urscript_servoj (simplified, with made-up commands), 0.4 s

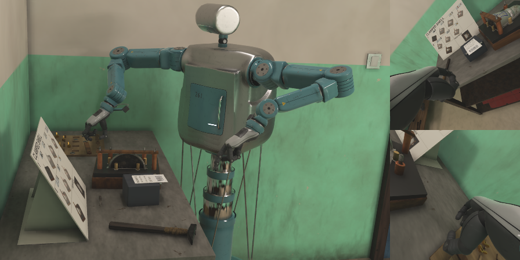R joints 86 73 -111 122 30 -56 84, 440 -337 919, 0 1 -100, 98 -18 0, 19, tips 16 23 106, 17 70 107, 6 44 74. L joints 33 97 -49 131 60 -37 33, 379 359 988, 0 0 -100, -95 30 0, 0, tips 33 -78 95, 29 -110 121, 5 -40 64. Torso joints 360. Base. Camera 1661 1331 1535, -72 -65 -26, -68 73 6
right: servoj([1.4999, 1.2754, -1.9328, 2.1307, 0.5314, -0.9727, 1.4738])
right: rq_move(205)
right: set_thumb([0.016, 0.023, 0.106])
right: set_index([0.017, 0.070, 0.107])
right: set_middle([0.006, 0.044, 0.074])
left: servoj([0.5802, 1.6925, -0.8610, 2.2801, 1.0539, -0.6377, 0.5783])
left: rq_move(255)
left: set_thumb([0.033, -0.078, 0.095])
left: set_index([0.029, -0.110, 0.121])
left: set_middle([0.005, -0.040, 0.064])
set_torso([0.360])
set_base([0.000, 0.000, 0.0000])

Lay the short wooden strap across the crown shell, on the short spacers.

right: servoj([1.3899, 1.3727, -1.9232, 2.0480, 0.4523, -0.9830, 1.6581])
right: set_thumb([0.016, 0.023, 0.107])
right: set_index([0.016, 0.070, 0.107])
right: set_middle([0.006, 0.044, 0.075])
left: servoj([0.5804, 1.6918, -0.8604, 2.2798, 1.0538, -0.6393, 0.5779])
